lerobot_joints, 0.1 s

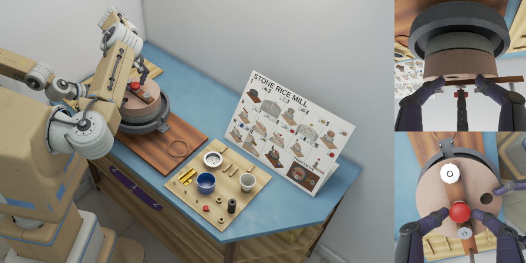R joints 103 1 -132 50 -65 37 9, 513 -199 226, -1 0 -100, -68 73 1, 37, tips 0 -27 146, 0 27 146. L joints 83 -6 -118 83 -14 -36 24, 461 -145 200, 56 -60 -58, 73 68 0, 50, tips 0 34 146, 0 -33 146. Torso joints 592. Base. Camera -493 -644 1229, 63 13 -77, 20 -98 0
{"right_j1.pos": 103.4, "right_j2.pos": 1.4, "right_j3.pos": -132.1, "right_j4.pos": 49.5, "right_j5.pos": -64.9, "right_j6.pos": 36.7, "right_j7.pos": 8.5, "right_grip.pos": 29, "right_thumb_x.pos": 0.0, "right_thumb_y.pos": -26.5, "right_thumb_z.pos": 145.7, "right_index_x.pos": 0.0, "right_index_y.pos": 27.0, "right_index_z.pos": 146.1, "left_j1.pos": 83.1, "left_j2.pos": -6.0, "left_j3.pos": -117.6, "left_j4.pos": 82.5, "left_j5.pos": -14.0, "left_j6.pos": -36.0, "left_j7.pos": 24.1, "left_grip.pos": 40, "left_thumb_x.pos": 0.0, "left_thumb_y.pos": 33.5, "left_thumb_z.pos": 146.0, "left_index_x.pos": 0.0, "left_index_y.pos": -33.0, "left_index_z.pos": 146.5, "t1.pos": 591.9, "forward.pos": 0.0, "left.pos": 0.0, "turn_left.pos": 0.0}

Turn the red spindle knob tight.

{"right_j1.pos": 103.5, "right_j2.pos": 1.0, "right_j3.pos": -132.8, "right_j4.pos": 49.4, "right_j5.pos": -64.5, "right_j6.pos": 37.1, "right_j7.pos": -17.1, "right_grip.pos": 30, "right_thumb_x.pos": 0.0, "right_thumb_y.pos": -27.5, "right_thumb_z.pos": 145.6, "right_index_x.pos": 0.0, "right_index_y.pos": 27.6, "right_index_z.pos": 146.0, "left_j1.pos": 82.9, "left_j2.pos": -6.1, "left_j3.pos": -117.7, "left_j4.pos": 82.2, "left_j5.pos": -14.0, "left_j6.pos": -35.7, "left_j7.pos": 24.0, "left_grip.pos": 41, "left_thumb_x.pos": 0.0, "left_thumb_y.pos": 33.5, "left_thumb_z.pos": 146.3, "left_index_x.pos": 0.0, "left_index_y.pos": -34.6, "left_index_z.pos": 146.5, "t1.pos": 592.0, "forward.pos": 0.0, "left.pos": 0.0, "turn_left.pos": 0.0}
